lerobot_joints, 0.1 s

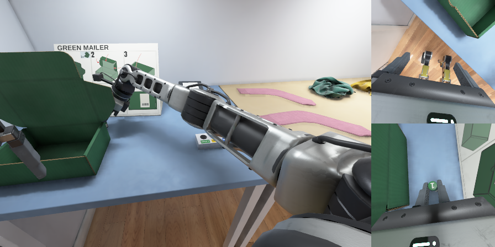R joints 80 12 -61 33 -86 69 -53, 680 -78 36, 27 59 -76, 91 -42 0, 21. L joints 155 13 -146 107 153 -61 42, 387 113 142, 0 0 -100, 0 -100 0, 110. Torso joints 300. Base. Head -36 35. Camera 111 -52 351, 66 -48 -57, -59 -81 0
{"right_j1.pos": 80.4, "right_j2.pos": 12.1, "right_j3.pos": -61.4, "right_j4.pos": 32.7, "right_j5.pos": -85.9, "right_j6.pos": 69.2, "right_j7.pos": -53.0, "right_grip.pos": 19, "left_j1.pos": 155.5, "left_j2.pos": 13.3, "left_j3.pos": -146.3, "left_j4.pos": 107.1, "left_j5.pos": 152.6, "left_j6.pos": -61.3, "left_j7.pos": 41.8, "left_grip.pos": 100, "t1.pos": 300.3, "forward.pos": 0.0, "left.pos": 0.0, "turn_left.pos": 0.0, "pan.pos": -35.9, "tilt.pos": 34.9}

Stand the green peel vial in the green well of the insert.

{"right_j1.pos": 82.2, "right_j2.pos": 13.5, "right_j3.pos": -61.4, "right_j4.pos": 35.1, "right_j5.pos": -85.8, "right_j6.pos": 71.1, "right_j7.pos": -50.8, "right_grip.pos": 12, "left_j1.pos": 155.6, "left_j2.pos": 13.3, "left_j3.pos": -146.2, "left_j4.pos": 107.2, "left_j5.pos": 152.6, "left_j6.pos": -61.3, "left_j7.pos": 41.8, "left_grip.pos": 100, "t1.pos": 300.4, "forward.pos": 0.0, "left.pos": 0.0, "turn_left.pos": 0.0, "pan.pos": -35.9, "tilt.pos": 34.9}
